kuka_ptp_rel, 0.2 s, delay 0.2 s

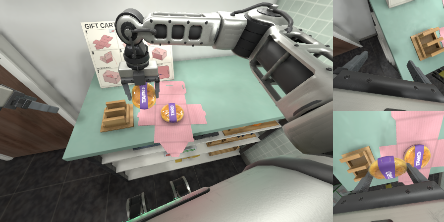R joints 96 23 -90 95 -84 90 83, 437 -45 913, 0 3 -100, -18 -98 -3, 90. L joints 50 57 -31 102 -101 89 -11, 498 293 919, 34 -31 -89, -67 -75 0, 110. Torso joints 326. Base. Head -19 50. Camera 113 -25 1195, 61 -21 -77, -32 -95 0

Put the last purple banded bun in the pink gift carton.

R: PTP_REL {A1 -2.15, A2 3.64, A3 0.45, A4 -2.40, A5 5.42, A6 3.53, A7 -4.70}
R: GRIP(90.0)
